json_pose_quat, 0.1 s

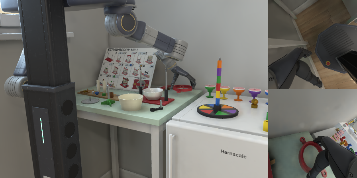R 627 -316 888, 1 -2 -100, 41 -91 3, 96, tips 0 -15 119, 23 109 120, 3 111 120, -15 108 119, -28 116 93. L 87 194 578, -67 -6 -74, -74 -6 67, 96, tips 15 12 123, 21 -106 124, 4 -106 125, -13 -107 122, -28 -104 102. Base. Camera -786 -679 1218, 88 43 -23, 43 -90 -3
{"right": {"position": [0.627, -0.316, 0.888], "rotation": [0.012, 0.977, 0.212, 0.003], "gripper": 0.096, "thumb": [0.000, -0.015, 0.119], "index": [0.023, 0.109, 0.120], "middle": [0.003, 0.111, 0.120], "ring": [-0.015, 0.108, 0.119], "little": [-0.028, 0.116, 0.093]}, "left": {"position": [0.087, 0.194, 0.578], "rotation": [0.264, 0.688, -0.631, -0.242], "gripper": 0.096, "thumb": [0.015, 0.012, 0.123], "index": [0.021, -0.106, 0.124], "middle": [0.004, -0.106, 0.125], "ring": [-0.013, -0.107, 0.122], "little": [-0.028, -0.104, 0.102]}, "base": [0.000, 0.000, 0.000]}

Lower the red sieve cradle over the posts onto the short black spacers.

{"right": {"position": [0.622, -0.314, 0.927], "rotation": [0.012, 0.965, 0.263, 0.003], "gripper": 0.095, "thumb": [0.000, -0.003, 0.122], "index": [0.022, 0.105, 0.122], "middle": [0.003, 0.107, 0.121], "ring": [-0.014, 0.104, 0.120], "little": [-0.029, 0.117, 0.092]}}
